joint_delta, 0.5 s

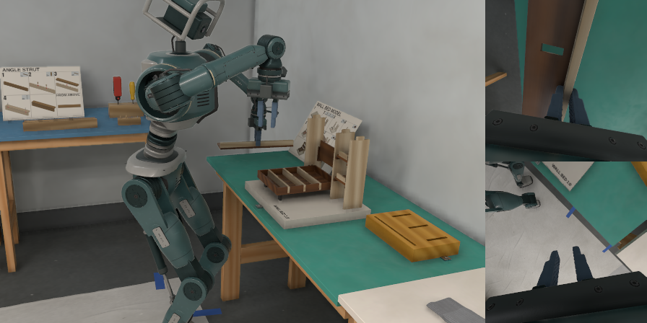R joints 116 66 -90 105 -73 110 -47, 399 -329 388, 0 0 -100, 100 -2 0, 24. L joints 64 108 -97 124 -103 59 46, 228 465 87, 0 1 -100, 44 -90 -1, 12. Torso joints 408. Base. Camera 630 -1709 744, -20 93 -32, 97 22 3

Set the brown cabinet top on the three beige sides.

R500501500500500499500500 L561458701563619728392488 B500500500
